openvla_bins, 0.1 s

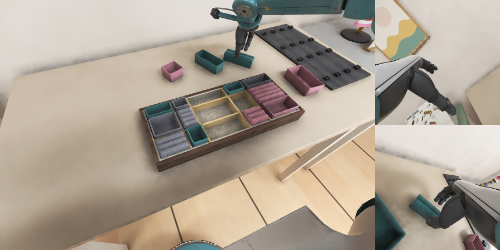R 191 -268 623, 1 58 81, 51 -70 50, 46, tips 15 17 124, 21 78 126, 5 78 125. L -403 -87 84, -21 5 98, 30 95 1, 96, tips 15 12 123, 21 -106 124, 4 -106 125. Base. Head -22 54. Camera 393, 0 -59 -81

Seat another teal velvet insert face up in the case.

128 129 130 128 128 128 104 128 129 128 128 126 128 128 126 128 128 128 128 128 128 128 255 128 128 128 128 128 128 128 128 128 128 128 128 128 128
